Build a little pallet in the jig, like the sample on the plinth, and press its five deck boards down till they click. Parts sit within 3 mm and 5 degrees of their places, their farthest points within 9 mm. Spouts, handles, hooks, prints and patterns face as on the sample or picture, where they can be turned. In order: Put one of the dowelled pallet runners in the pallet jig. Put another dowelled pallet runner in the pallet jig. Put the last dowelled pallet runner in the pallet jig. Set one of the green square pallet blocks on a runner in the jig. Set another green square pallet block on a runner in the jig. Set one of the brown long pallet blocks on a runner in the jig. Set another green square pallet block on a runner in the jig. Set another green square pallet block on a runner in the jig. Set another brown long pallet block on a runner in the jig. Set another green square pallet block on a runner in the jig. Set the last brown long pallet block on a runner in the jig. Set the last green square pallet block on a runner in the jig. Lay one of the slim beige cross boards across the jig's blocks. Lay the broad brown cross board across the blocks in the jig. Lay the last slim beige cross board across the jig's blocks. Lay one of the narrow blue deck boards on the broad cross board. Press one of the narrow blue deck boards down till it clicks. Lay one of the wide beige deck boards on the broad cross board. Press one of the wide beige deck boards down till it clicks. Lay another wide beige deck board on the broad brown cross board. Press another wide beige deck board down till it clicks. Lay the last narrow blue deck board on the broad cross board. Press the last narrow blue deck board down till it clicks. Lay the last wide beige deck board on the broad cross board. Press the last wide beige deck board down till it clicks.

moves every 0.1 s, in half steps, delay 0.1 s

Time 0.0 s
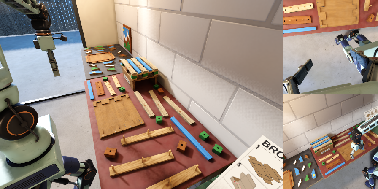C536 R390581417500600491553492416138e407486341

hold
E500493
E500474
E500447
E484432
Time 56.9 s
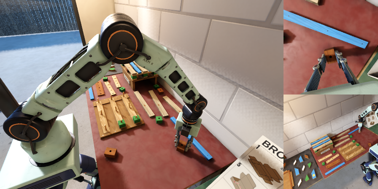C536 R556649349500600500588500453035e495519331

R477428512500488500500
R456418520500482500500
R434426530499480502500
R418446538499478502500
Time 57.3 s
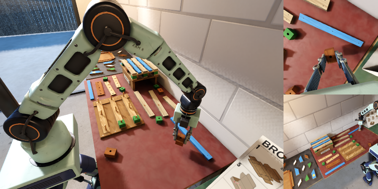C536 R552635351501600500591499459035e486509330

R411468544499480502500
R405480548499480502500
R403490547499480502500
R403496547501478503500
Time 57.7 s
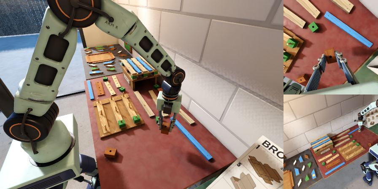C536 R533626361501600500597499474035e472499332

R403500547501478503500
R403500547501480503500
R403500547500480500500
R401500546499478502500
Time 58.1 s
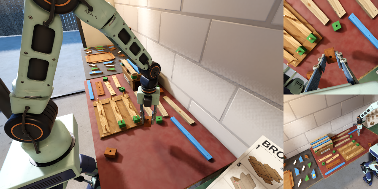C536 R512626371501600500599499490035e462493334

R401500546499478502500
R403500547501480503500
R403500547502480501500
R403500547502478501500
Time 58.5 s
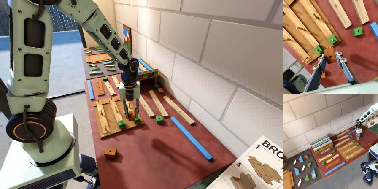C536 R490626382501600500600499506035e453490337

R403500547499478502500
R402500549499480502500
R405502548501480503500
R406502546501478503500
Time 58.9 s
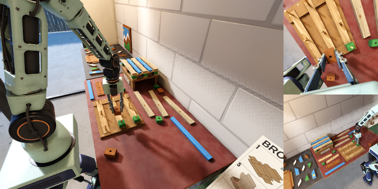C536 R469626392501600499598499522035e446489341

R406504546501480503500
R408508545502480501500
R430516535500486500500
R455522522499492502500
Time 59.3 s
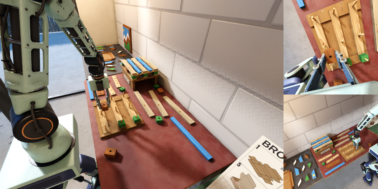C536 R449627402501600500593499536035e443489346

R481516509
hold
hold
hold
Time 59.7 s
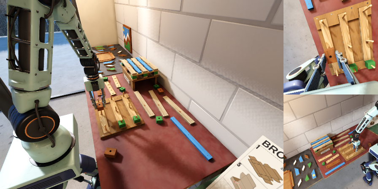C536 R442630405500600499592500540035e444491351

hold
hold
R500512500501500498500
R501524503
R501528503
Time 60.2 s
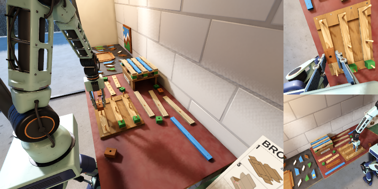C536 R443631405500600500592500540035e444491352

R500524500
R500524500
R500532500
R500544500
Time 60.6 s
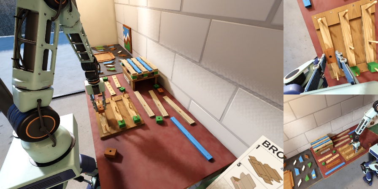C536 R443636406500600500592500540035e446494356

R503552499
R503546499
R503534499
R502520501
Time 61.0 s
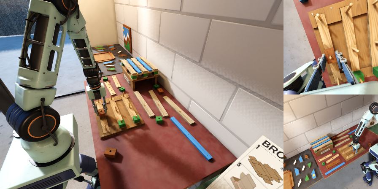C536 R443645406500600500592500540035e448498364

hold
hold
R502506501501502498510
R502500501
